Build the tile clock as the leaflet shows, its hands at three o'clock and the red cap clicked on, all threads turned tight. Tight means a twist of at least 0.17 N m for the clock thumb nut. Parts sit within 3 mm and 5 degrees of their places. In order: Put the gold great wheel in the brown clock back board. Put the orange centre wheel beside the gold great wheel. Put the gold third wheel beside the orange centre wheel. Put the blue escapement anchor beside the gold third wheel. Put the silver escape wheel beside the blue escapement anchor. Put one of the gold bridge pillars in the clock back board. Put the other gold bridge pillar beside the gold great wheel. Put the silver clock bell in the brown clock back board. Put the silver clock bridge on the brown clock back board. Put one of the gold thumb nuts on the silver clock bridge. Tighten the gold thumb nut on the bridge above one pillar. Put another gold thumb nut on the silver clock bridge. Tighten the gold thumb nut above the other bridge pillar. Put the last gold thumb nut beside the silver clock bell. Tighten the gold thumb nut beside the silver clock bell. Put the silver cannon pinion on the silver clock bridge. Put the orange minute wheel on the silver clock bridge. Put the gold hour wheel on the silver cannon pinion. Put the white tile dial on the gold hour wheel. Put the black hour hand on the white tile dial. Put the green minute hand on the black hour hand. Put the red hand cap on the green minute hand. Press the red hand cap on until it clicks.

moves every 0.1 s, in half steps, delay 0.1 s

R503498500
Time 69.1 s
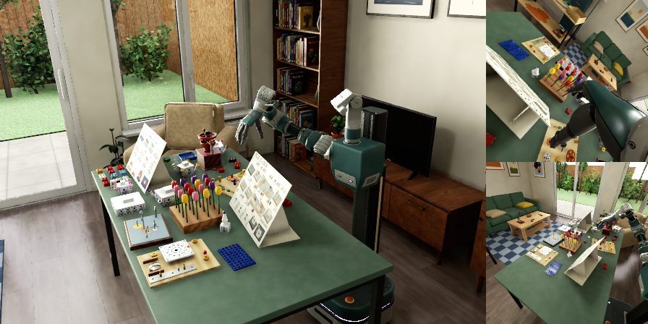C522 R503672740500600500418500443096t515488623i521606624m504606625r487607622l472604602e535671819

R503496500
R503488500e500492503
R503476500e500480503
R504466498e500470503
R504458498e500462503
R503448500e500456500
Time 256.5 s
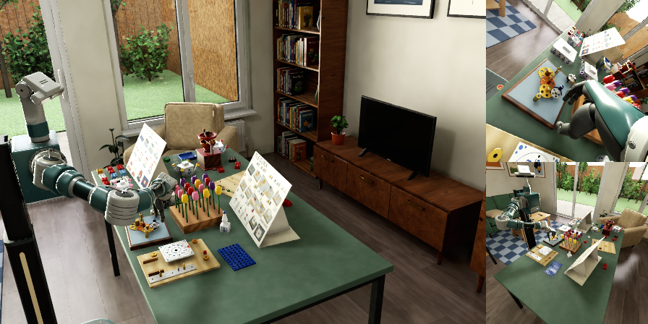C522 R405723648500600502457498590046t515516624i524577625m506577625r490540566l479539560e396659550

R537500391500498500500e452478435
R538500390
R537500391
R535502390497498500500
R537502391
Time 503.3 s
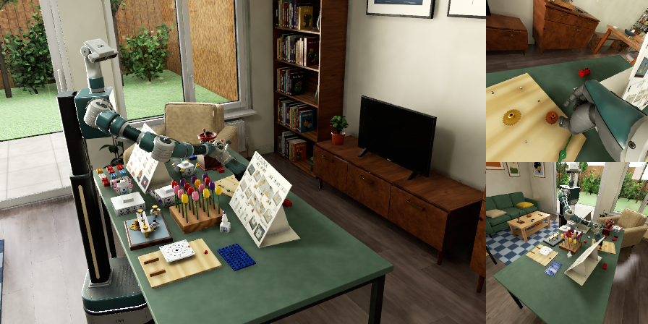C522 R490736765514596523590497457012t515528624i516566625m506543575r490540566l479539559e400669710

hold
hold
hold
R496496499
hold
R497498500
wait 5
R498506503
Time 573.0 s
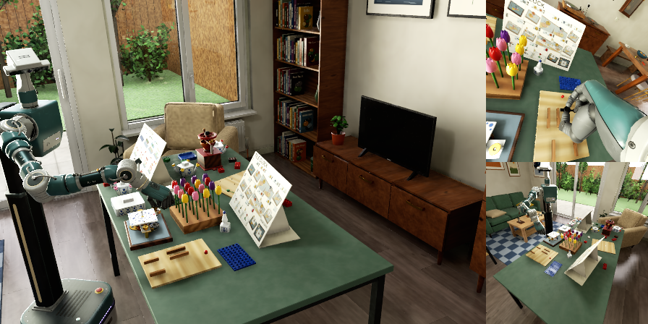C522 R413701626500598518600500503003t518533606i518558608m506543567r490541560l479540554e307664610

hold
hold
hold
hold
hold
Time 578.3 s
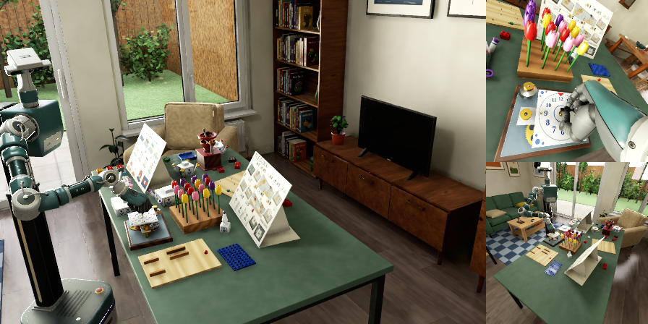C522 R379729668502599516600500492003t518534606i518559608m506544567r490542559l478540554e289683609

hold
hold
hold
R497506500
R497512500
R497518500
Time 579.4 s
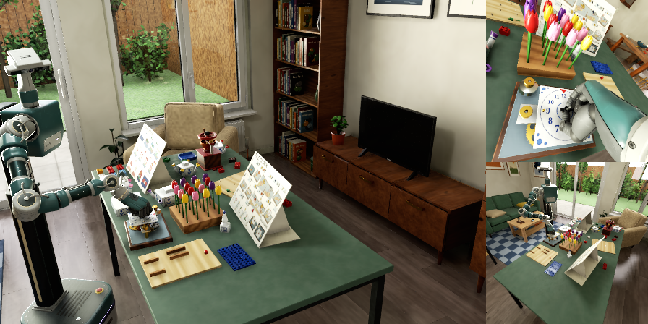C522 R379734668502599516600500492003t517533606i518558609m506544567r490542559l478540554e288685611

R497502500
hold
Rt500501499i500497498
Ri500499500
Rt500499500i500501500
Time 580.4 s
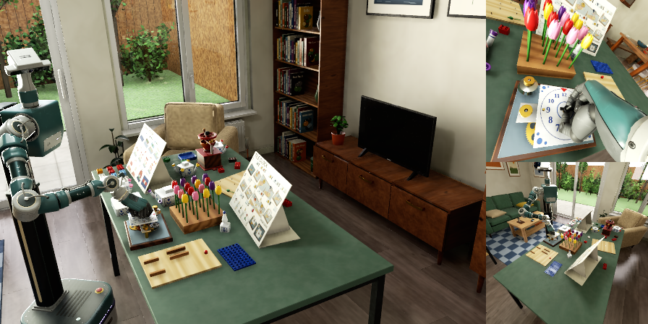C522 R379734668501599516600500492007t517531606i518561609m506544567r490542559l478540554e288685611

Rm500499505r500501503l501499504
Rm500500505r500501503l501499504
Rr500500502
Rm500500502r500500502l500500502
Rr500499501
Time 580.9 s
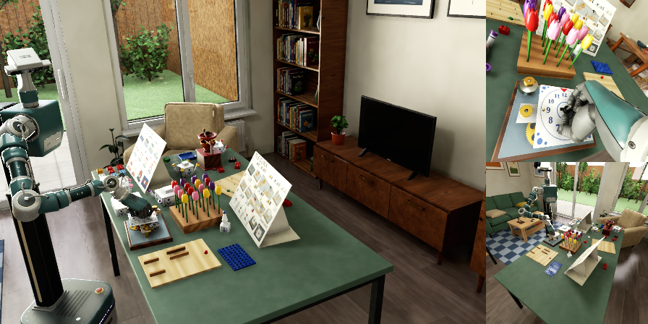C522 R379734668502599516600500492011t517528606i517566608m506543573r490542563l479539559e288685611

Rm500500501r500499501
Rr500499501
hold
Rr500499501
R498496503t500503500i500497500r500499501
Rt501505500i501495500
R499498502i501495500
Ri500495500
Rt500501500i500495500
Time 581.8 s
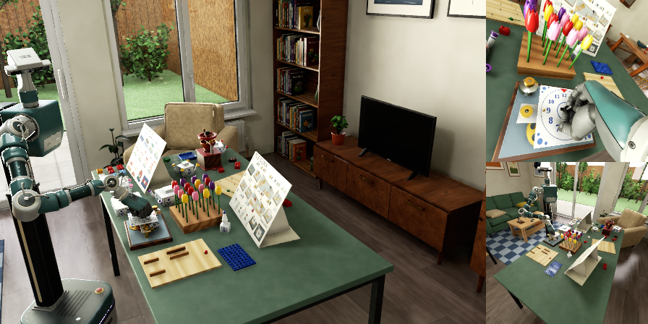C522 R379734668502599516600500492005t518533607i518561608m506543574r490540566l478539559e288685611

Rt500496500i501495500
Rt500499499i501499499
Rt500502498i500499498m500500497r500500497l501500498
Ri500499498
Rt500503499i500497499m500500497r500500497l501500497
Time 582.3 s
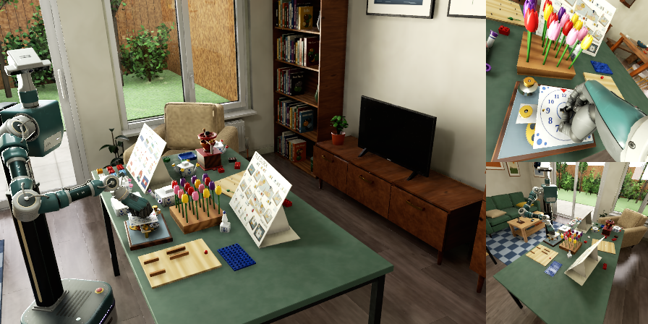C522 R379734668502599516600500492004t518532606i518559607m506544572r490540564l479539558e288685611

Rm500500497r500500497
Rt500501500i501496499m500500497l500500498
Rm500500497r500501498l500501498
Rr500501498
R498500503500496500500
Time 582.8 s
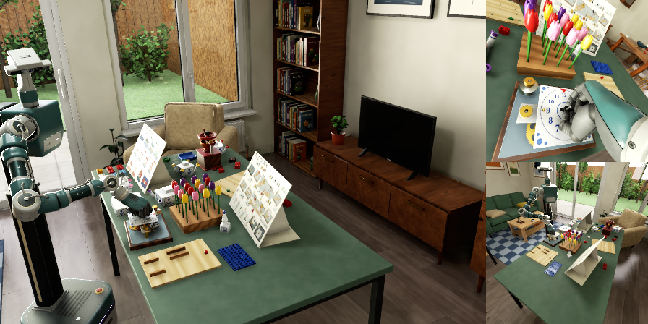C522 R379734668502599516600500492003t518533606i519558608m506544568r490540560l479540555e288685611

R498500503500494500500
R499500502500492500500
R499500502500492500500
R499500502500492500500
R499500502500494500500
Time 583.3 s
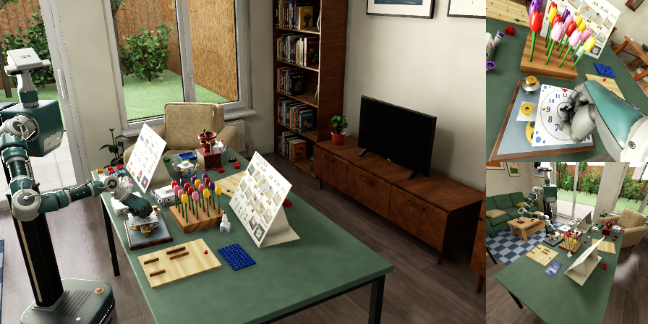C522 R379734668500599517600500498003t518533606i519558608m506544567r490541560l479540554e288684610

hold
Ri500498499r500501499l500500499
Ri500499500r500501500l500500499
Rt500499500i500501500r500499500l500500501
Rt500498500i500501500r500499500l500500501
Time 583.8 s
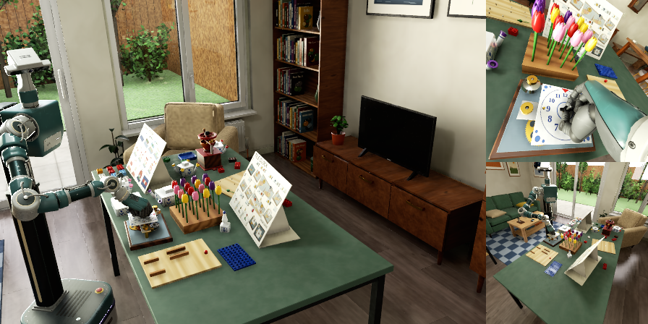C522 R379734668500599517600500500003t518533606i519559608m506544567r490541559l478540554e288683609

Rt500497501i500502500
Rt500497500i500503500
R498498503t500496501i500506500m500500501r500500501
Rt500498500i499505500m500500504r500500503l500500502
Rm500500505r500500504
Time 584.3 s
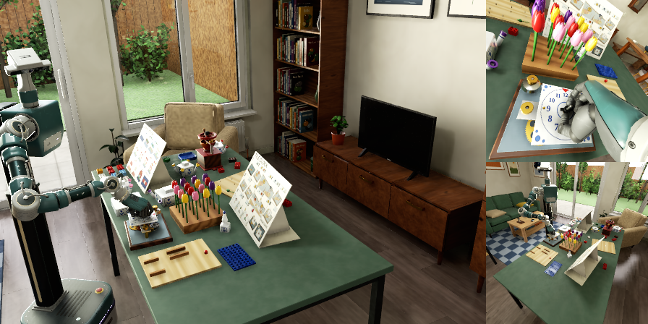C522 R379734668500599517600500500010t518529607i519564608m506543568r490540560l478540555e288683610

Rm500500505r500500504
Rt499500500r500500502l500500502
Rm500500502r500500502
Rr500500502
Rl501499502
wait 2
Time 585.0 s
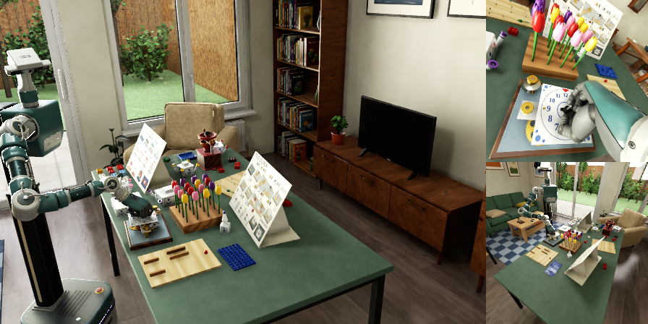C522 R379734668500599517600500500012t517528607i518566608m506543574r490540566l478539559e288683610

R499498502
Rt500503500i500497500
Rt500505500i500495500
Ri500495500
Ri501494500
Ri501494500
Rt500502500i500497500
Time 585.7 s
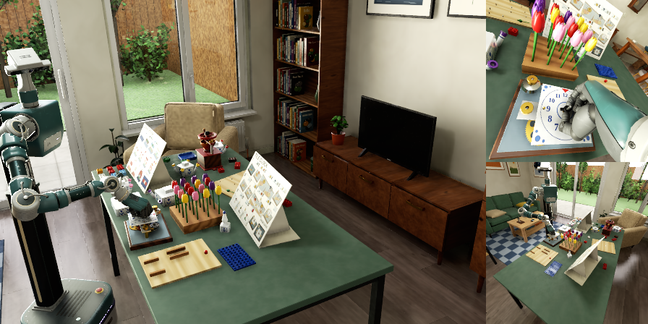C522 R379734668500599517600500500004t517533607i518560609m506543574r490540566l479539560e288683609

Rt501500498i500498498
Rt501501498m500500497r500500497l500500498
Ri501498498
R498498503t500503499i501496499m500500497r500500497l501500497
Rm500500497r500500497
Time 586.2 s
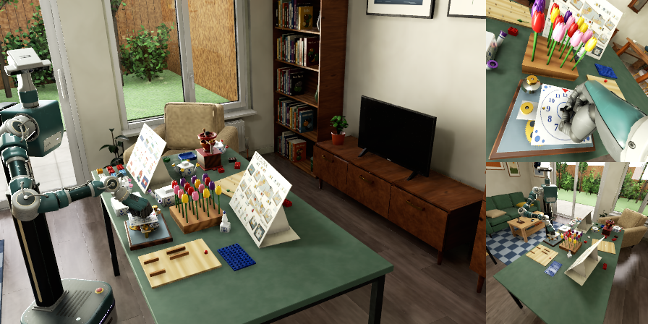C522 R379734668500599517600500500003t518533606i519559608m506543571r490540563l479539558e288683609

Rm500500497r500500497l501501498
Rm500500497l500501498
Ri500496498r500501498
hold
R499500502500504500500
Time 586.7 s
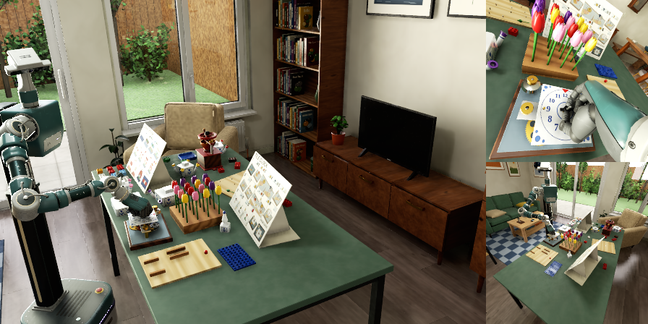C522 R379734668500599517600500500002t518534606i518559608m507543567r490541560l479540555e288683609

R499500502500506500500
R498500503500506500500
R498500503498504499500
R499500502500504500500
R499500502500504500500
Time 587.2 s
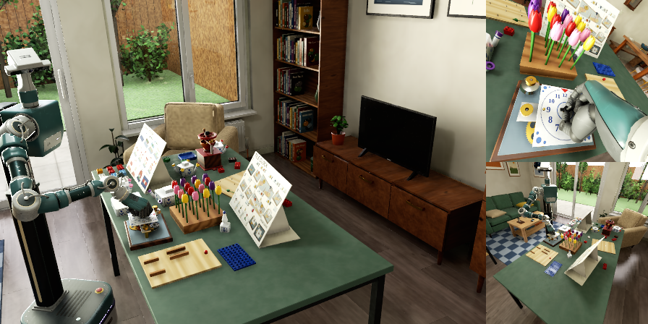C522 R379734668501599516600500496002t518534606i518558608m507543567r491541560l479540554e288684610

Rt500501499i501497498m500501499l500500499
Rt500501500i500499500m500500499
Rt500499500i500501500m500499500l500500501
Rt500498500i500501500m500499501l500500501
Rt500498500i500502500m500500501
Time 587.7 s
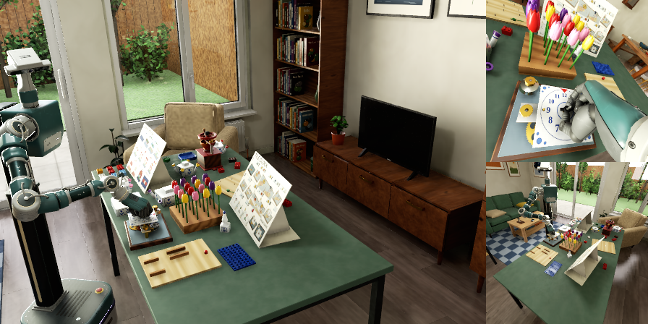C522 R379734668501599517600500495003t518533606i518560609m507543567r491541559l479540554e288685610

Rt500497500i500503500
Rt500495501i499506500m500500501r500500501
Rt500497500i499505499m500500504r500499503l501499502
Rm500500505r500499505l501499504
Rm500500504
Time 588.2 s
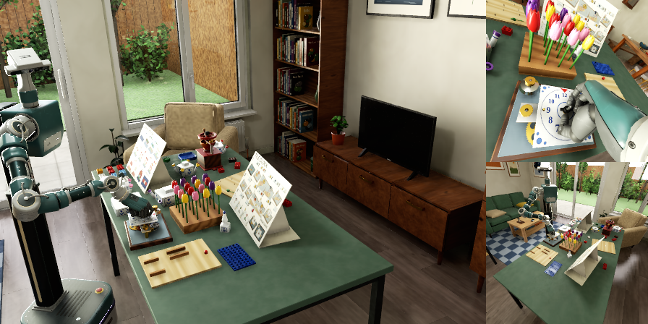C522 R380734668501599517600500495012t518528606i517566608m507543570r491540562l479539556e288685610

Rm500500503l500500502
Rr499500502l500500501
Rl500500501
Rr500500501
hold
R496496502
R496490502
R499478502
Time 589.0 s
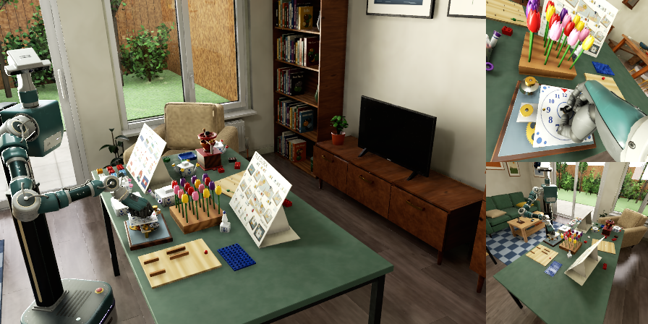C522 R379734668501599517600500495012t518528606i517566608m507543574r490540566l479539559e288685610

R500456503
R499434502e513472485
R499414502e515464481
R499402502e520462482
R500394503
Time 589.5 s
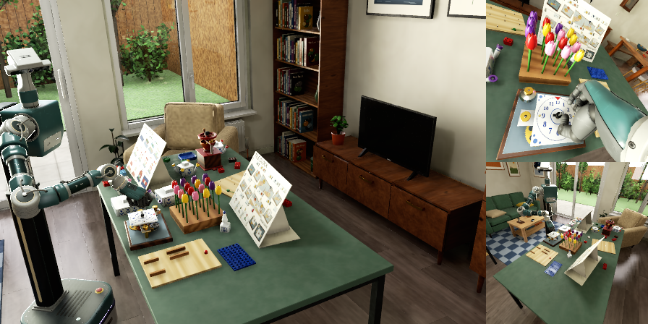C522 R379719668501599517600500495012t518528606i517566608m507543574r490540566l479539559e290680608

R500392503
R500392503
R499396502
R499408502
R499424504
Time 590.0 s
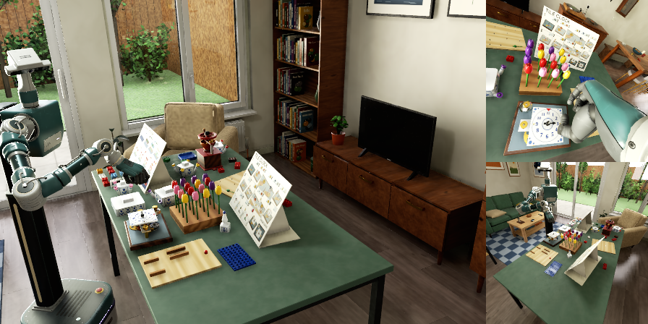C522 R379691668501599517600500495012t518528606i517566608m507543574r490540566l479539559e297670605

R499446504
R498468503
R499486502
R499494502
hold
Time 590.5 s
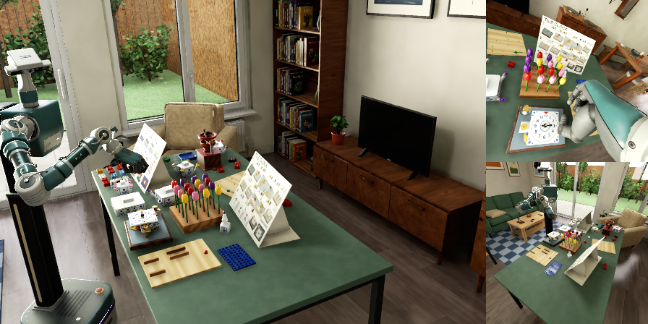C522 R379682668501599517600500495012t518528606i517566608m507543574r490540566l479539559e301666605

hold
hold
B503502505
B507505515
B512508527
B517511538
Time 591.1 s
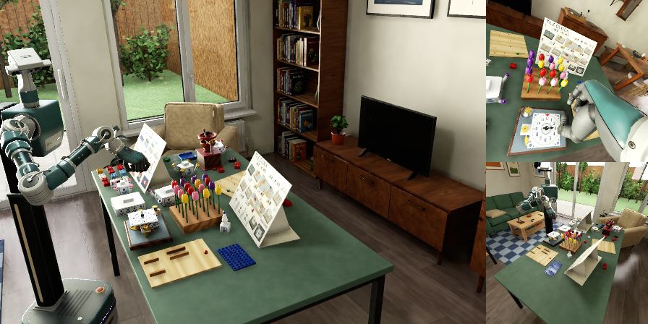C522 R382681672501599517600500497012t518528606i517566608m507543574r490540566l479539559e304666607

B522515548
B526518557
B530521564
B532523571
B534525576
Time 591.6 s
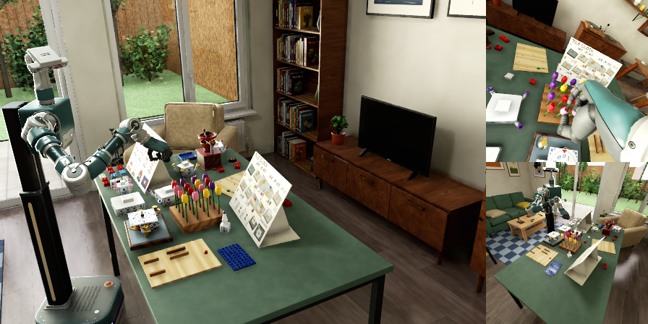C522 R402681706497599517599500517012t518528606i517566608m507543574r490540566l479539559e335666625

B535527580
B537528582
B537528583
B536527583
B535526580
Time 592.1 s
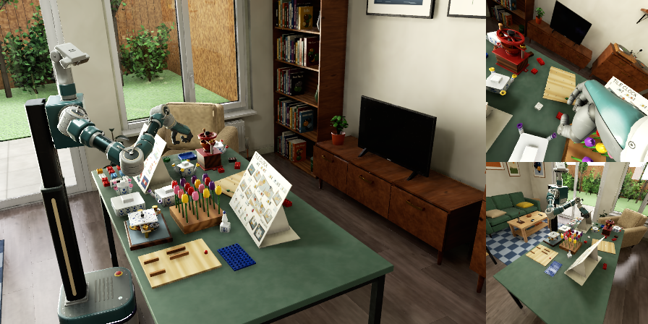C522 R418681763492599515589500545012t518528606i517566608m507543574r490540566l479539559e377666665

B533525576
B531523571
B528521564
B525517556
B521514547
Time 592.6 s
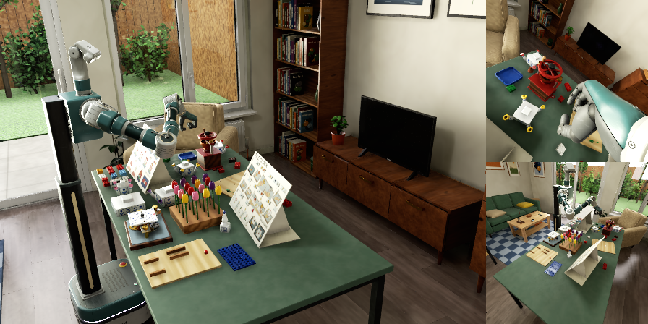C522 R417681814489599513575500566012t518528606i517566608m507543574r490540566l479539559e403666711

B517511537
B513508526
B507505515
hold
hold
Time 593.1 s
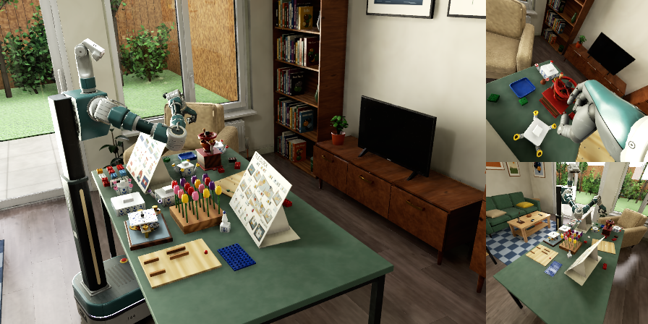C522 R413682835488599511568500574012t518528606i517566608m507543574r490540566l479539559e411665734

hold
hold
hold
hold
hold
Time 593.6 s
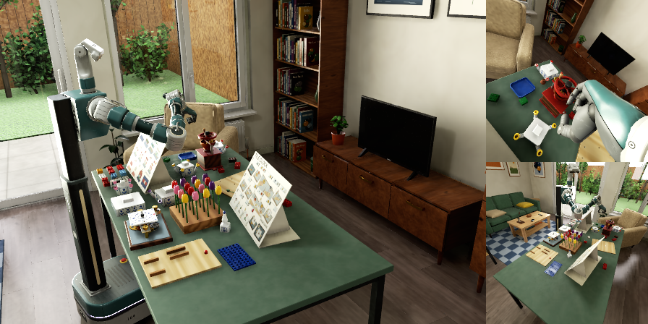C522 R413682834488599512568500573012t518528606i517566608m507543574r490540566l479539559e411666734

hold
hold
R497488500
R498476499500502500500t500498500i500501500
R503464492500510500500
R510462482500518500500i500501500
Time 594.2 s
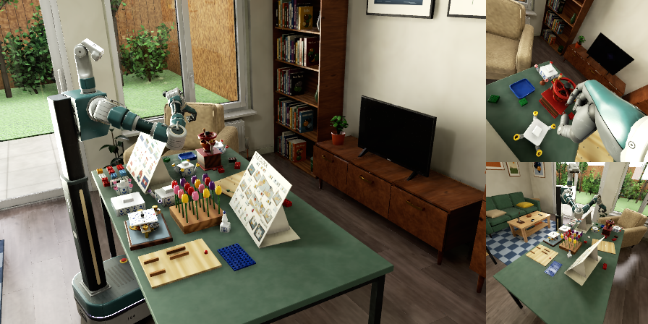C522 R413678834488599512569500573013t518527606i517567608m507543574r490540566l479539559e412665734

R517472473500528500500
R522488469500534500500
R521498466498538499500
R521500466498538499500
R521500466500538500500
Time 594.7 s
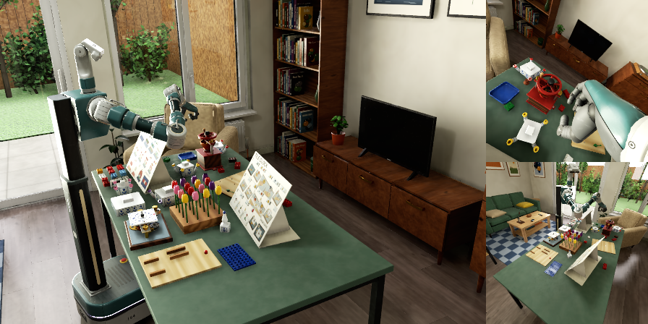C522 R419674827492599515586500551014t518526606i517567608m507543574r490540566l479539559e412662733

R524500466500538500500
R524500466498538499500
R523498467498538499500
R523500467500538500500
R523500467500538500500e501492491
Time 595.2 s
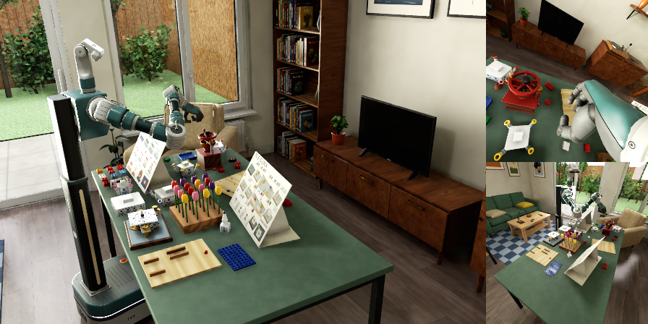C522 R426674818497598517598499519014t518526606i517567608m507543574r490540566l479539559e412662730

R522500464497538500500e505482489
R522498464498538499500e507472486
R523498467500538500500e507470486
R523498467500538500500e506472487
R523498467500538500500e505474489
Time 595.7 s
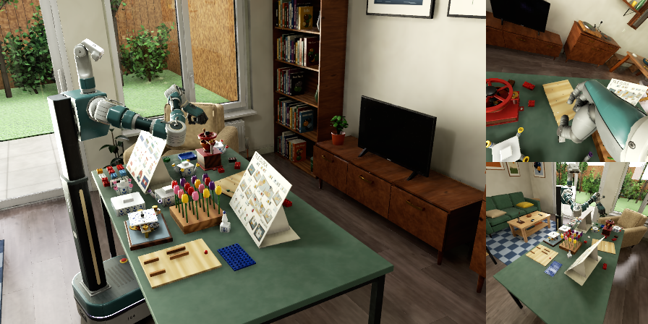C522 R433674809503598517599500484014t518526606i517567608m507543574r490540566l479539559e413657728

R523500467498536499500e506466487
R523500467497536500500e508456489
R523498467499538502500e509444484
R521498466500538500500e506444487
R522498464500538500500e504444483
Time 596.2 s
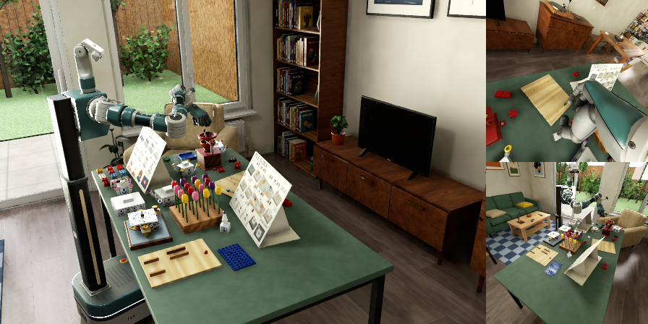C522 R439674800508599515588500452014t518526606i517567608m507543574r490540566l479539559e415647725

R521500466500538500500e503446492
R523498467500538500500e502452494
R523498467498538499500e502456497
R524498466498538499500
R524498466500538500500
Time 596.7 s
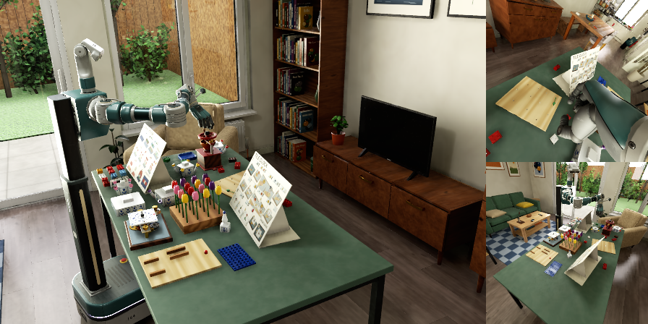C522 R446674791513598511566500425014t518526606i517567608m507543574r490540566l479539559e416634723

R523500467500538500500
R523498467500538500500e498446503
R523498467500538500500e498452503
R523498467500538500500e498468503
R523508467498538499500e500484507
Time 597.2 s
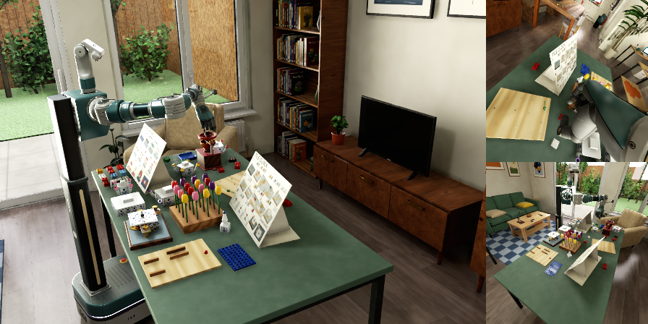C522 R453674782516598507537500407014t518526606i517567608m507543574r490540566l479539559e416625723

R523516467498538499500e500488507
R523524467500538500500e500490507
R523536467500538500500e500492510
R523552467500538500500e503500517
R523572467500536500500e506520519
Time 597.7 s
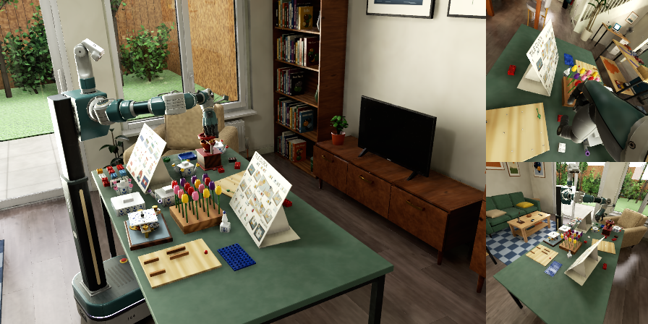C522 R460681773517598501503500400014t518526606i517567608m507543574r490540566l479539559e416622725

R521592470500532500500e508536523
R515604474500526500500e509546526
R511608481500520500500
R505608486500514500500
R501608491501510498500
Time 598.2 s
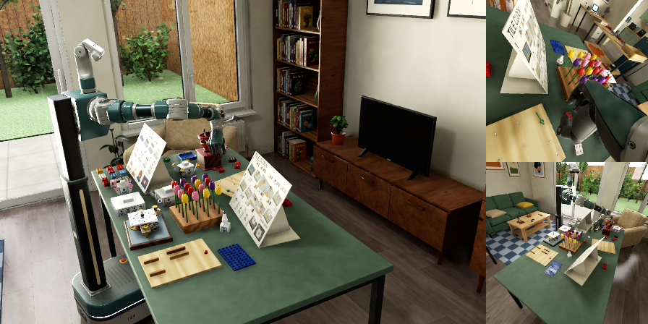C522 R465706766516599496479500402014t518526606i517567608m507543574r490540566l479539559e417630731

R499610494501506498500
R498608496500504500500
R498598499
R497582500
R496556499
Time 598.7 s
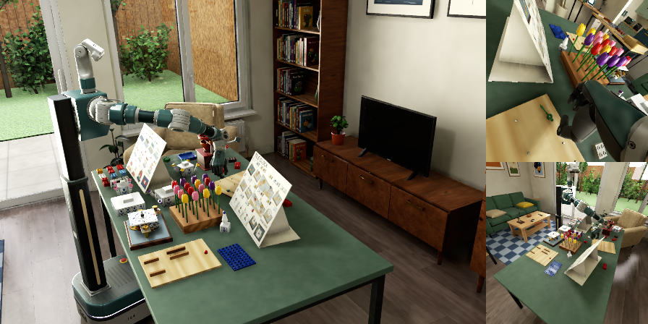C522 R466734765516599495474500403014t518526606i517567608m507543574r490540566l479539559e417646739

R496532499
R497514498
hold
R497498500
hold
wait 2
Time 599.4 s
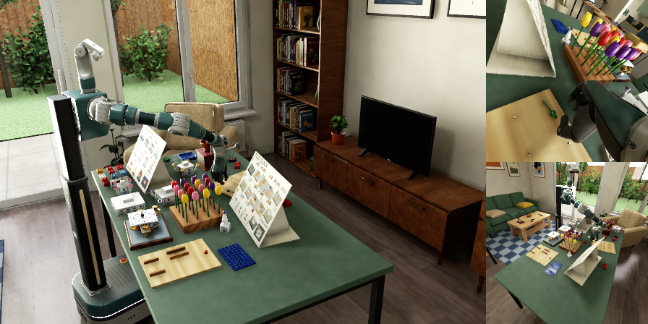C522 R466741765516599495474500403014t518526606i517567608m507543574r490540566l479539559e416651742

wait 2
R500506500
R504518501501502498500
R510536500
R514546500498504499500
R514544498
R508534499
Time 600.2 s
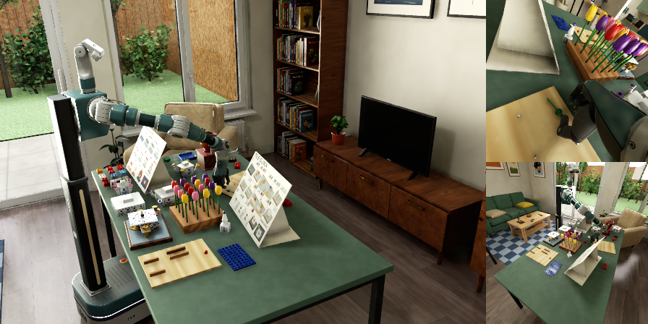C522 R469747765517598495473500404014t518526606i517567608m507543574r490540566l479539559e414657747

R502524497
R500516497
hold
hold
hold
